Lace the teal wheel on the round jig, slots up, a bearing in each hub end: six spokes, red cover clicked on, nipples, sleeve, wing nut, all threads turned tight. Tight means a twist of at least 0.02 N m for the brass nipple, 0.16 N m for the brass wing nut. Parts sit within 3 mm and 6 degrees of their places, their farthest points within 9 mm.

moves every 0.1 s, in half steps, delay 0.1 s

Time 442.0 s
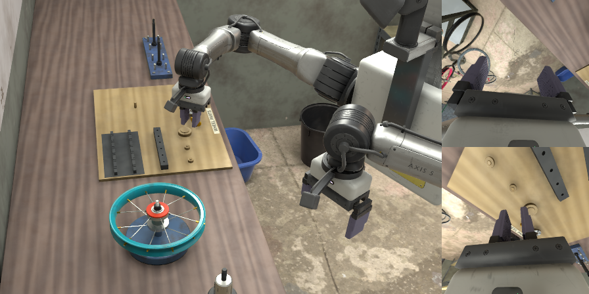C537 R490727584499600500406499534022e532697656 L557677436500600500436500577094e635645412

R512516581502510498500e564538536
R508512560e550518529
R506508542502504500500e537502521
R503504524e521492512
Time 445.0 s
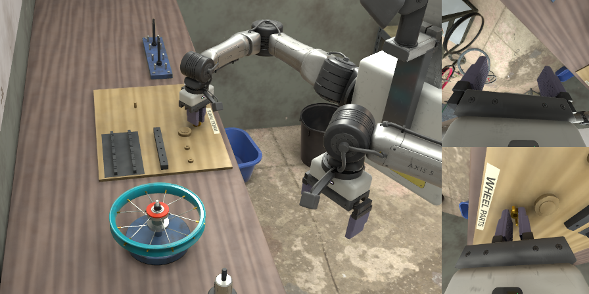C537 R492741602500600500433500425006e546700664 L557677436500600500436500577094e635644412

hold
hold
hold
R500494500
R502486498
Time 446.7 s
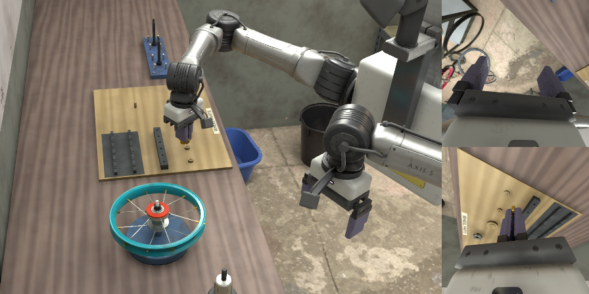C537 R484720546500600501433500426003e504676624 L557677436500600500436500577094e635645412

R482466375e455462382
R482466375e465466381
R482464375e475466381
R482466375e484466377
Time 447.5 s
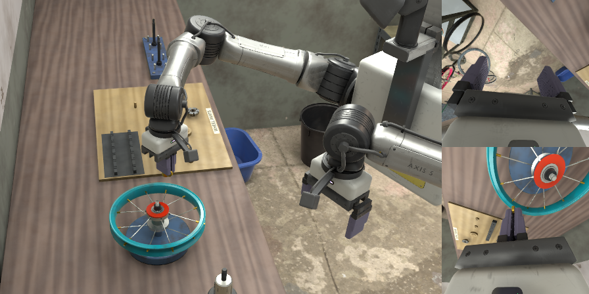C537 R477706494500600501433501426003e496663573 L557677436500600500436500577094e635645412

R489490431
R492502461
R493508485
R497506496
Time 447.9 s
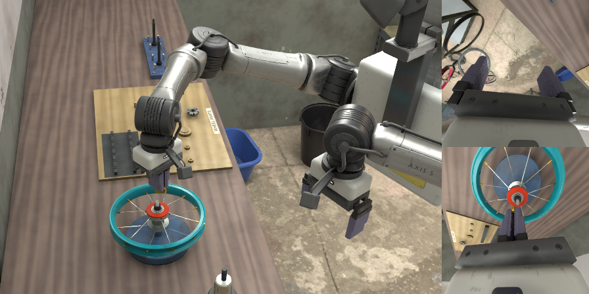C537 R475705483500600500433500426003e498663562 L557677436500600500436500577094e635645412

hold
hold
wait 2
R498500500
hold
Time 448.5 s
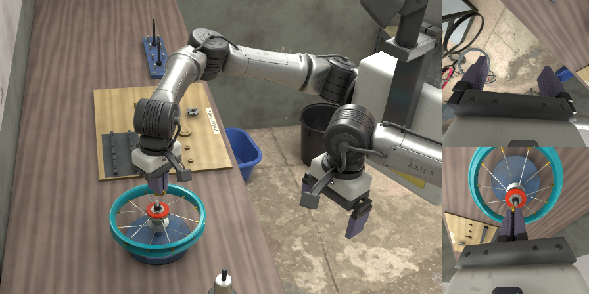C537 R475705484500600500433500426003e498664562 L557677436500600500436500577094e635645412

hold
hold
R500504500
R500510500
R498518502
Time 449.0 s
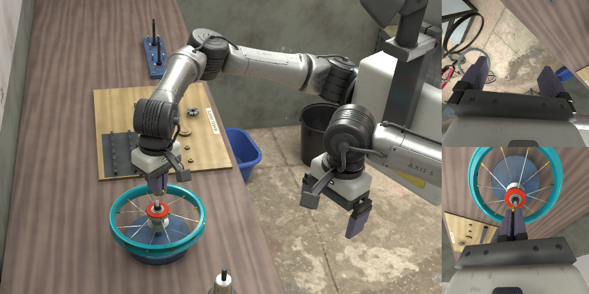C537 R475706484500600500433500425003e497664562 L557677436500600500436500577094e635645412

R498520502
R498516500
R498508498
R498506498498500500500
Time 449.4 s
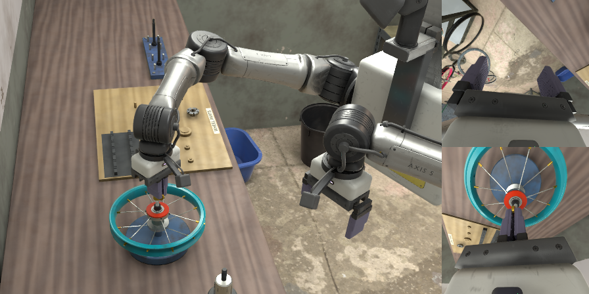C537 R474710484500600500433500426003e497666562 L557677436500600500436500577094e635645412

R500508500
R500510502
R500508500
R500506500
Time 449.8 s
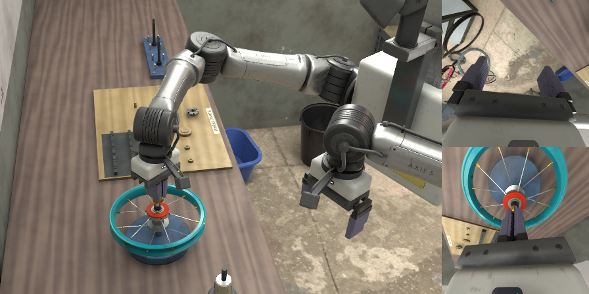C537 R474711484500600499433500426003e497666563 L557677436500600500436500577094e635645412

hold
hold
R500504500497500505500
R500502500493500507500
hold
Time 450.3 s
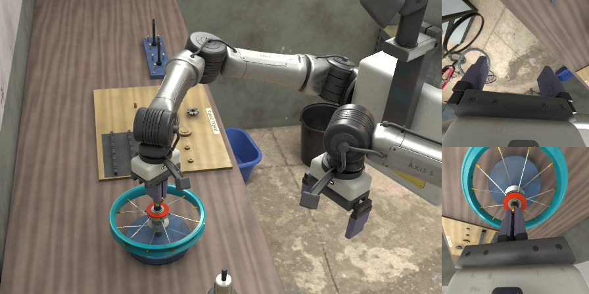C537 R474711484497600497433496425003e496666564 L557677436500600500436500577094e635645412

R497502496
R497502496507500493500
R498502498514500487500
R500502500512500489500
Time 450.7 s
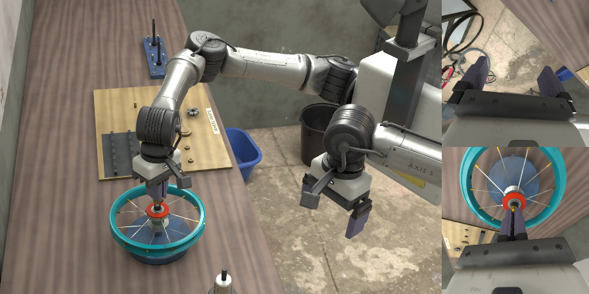C537 R474711484500600500433500425003e497667561 L558677436500600500436500577094e635645412

R503502504504500497500
R503502504497500505500
R500502500493500507500
R500502500495500505500
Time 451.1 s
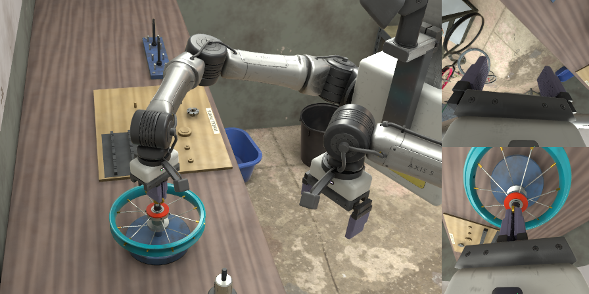C537 R475711484501600502433502425003e497667562 L557677436500600500436500577094e635645412

hold
hold
hold
R500502500
R498506500500504500500
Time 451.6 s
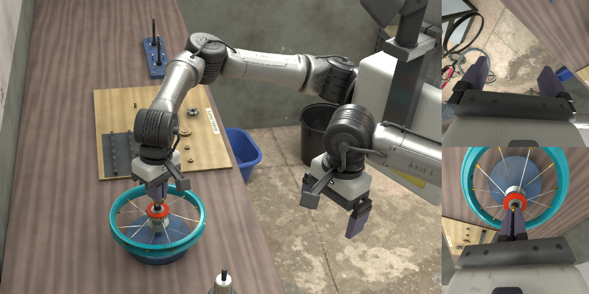C537 R475712484500600500433500425003e497667563 L557677436500600500436500577094e635645412

R498508500500520500500e502494498
R500506500500542500500
R498502500500572500500
R498502500500596500500
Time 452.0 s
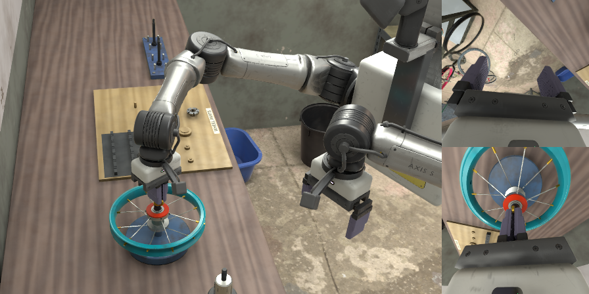C537 R475713484500600500415500447003e497666562 L557677436500600500436500577094e635645412

R498502500500604500500
R498502500500600500500
R498502500500588500500
R498502500500574502500e504488499
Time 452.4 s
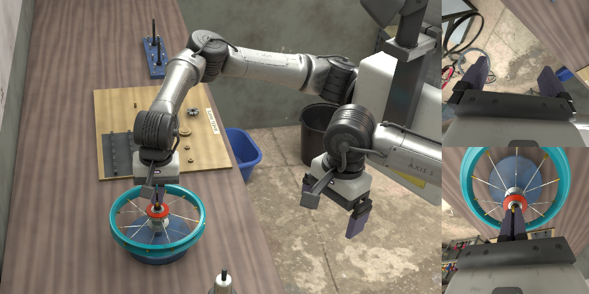C537 R475713484500600500400500507003e497665562 L558677436500600500436500577094e635645412

R498502500500556502500
R498502500500538500500
R498502500500522500500
R498502500500512502500
